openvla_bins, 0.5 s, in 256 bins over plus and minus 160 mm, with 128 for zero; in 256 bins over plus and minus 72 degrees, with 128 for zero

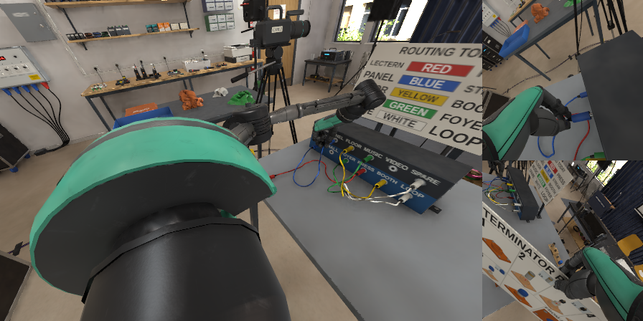R 630 166 -123, 3 79 62, 41 -57 71, 0, tips 16 40 125, 22 52 126, 5 51 123, -12 49 122, -27 49 108. L 324 -65 625, 19 79 58, 69 31 -65, 0, tips 14 -38 126, 25 -53 127, 6 -54 127, -10 -40 66, -21 -39 59. Base. Head 69 37. Camera 479, -9 -77 -63

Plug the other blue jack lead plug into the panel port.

128 128 128 128 128 128 0 128 128 128 128 128 128 128 128 128 128 128 128 128 128 128 141 124 131 128 128 128 0 130 114 121 126 138 124 127 134 123 128 128 125 128 128 125 128 128 128 128 128
